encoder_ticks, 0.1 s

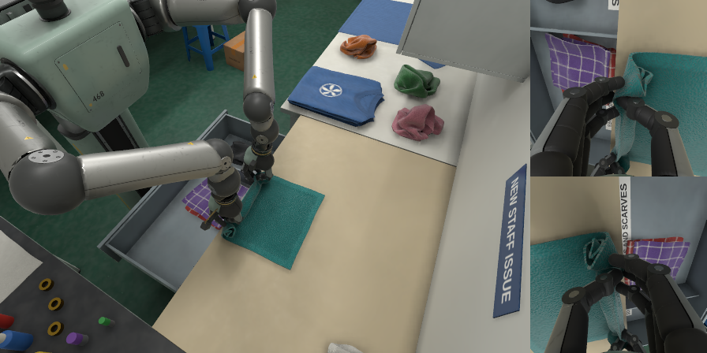R joints 99 17 -118 90 -66 17 -17, 505 -79 827, -16 3 -99, -99 0 16, 0, tips 0 -4 142, 23 -3 142, 0 13 148, -23 1 145. L joints 100 18 -119 91 -66 18 -18, 505 97 827, -17 -2 -98, 98 0 -17, 2, tips 0 8 142, 23 -2 144, 0 -12 147, -23 -2 144. Torso joints 698. Base. Camera 832 -357 1592, -32 49 -81, 87 49 -4
3174,2239,705,3077,1301,2247,1855,0,0,-4,142,23,-3,142,0,13,148,-23,1,145,3181,2258,692,3083,1302,2257,1841,2,0,8,142,23,-2,144,0,-12,147,-23,-2,144,698,0,0,2048

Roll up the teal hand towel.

3173,2240,705,3078,1301,2244,1857,0,0,11,133,23,-5,141,0,-6,141,-23,-6,141,3181,2259,691,3084,1302,2254,1843,0,0,-8,133,23,3,141,0,5,140,-23,4,141,698,0,0,2048
